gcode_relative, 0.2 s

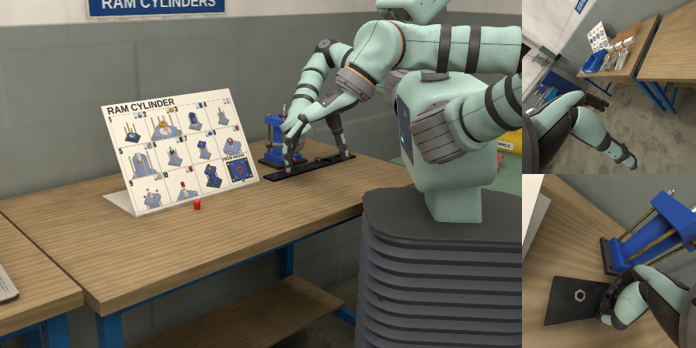R 402 -349 5, 0 0 -100, 11 -99 0, 3, tips 14 27 90, 15 50 91, 5 36 62. L 328 437 308, 0 0 -100, -94 -35 0, 81, tips 13 10 103, 18 -89 104, 3 -90 105. Base. Camera 346 1295 576, 8 -94 -33, -100 -9 1

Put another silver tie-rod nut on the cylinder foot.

T1 G91 G1 X0.1 Y0.1 Z1.0 A0.0 B0.0 C0.0 S0.0
T1 M100 (thumb) 1.0 2.5 -2.2
T1 M100 (index) 1.3 -3.0 -2.6
T1 M100 (middle) 0.0 -0.1 -2.6
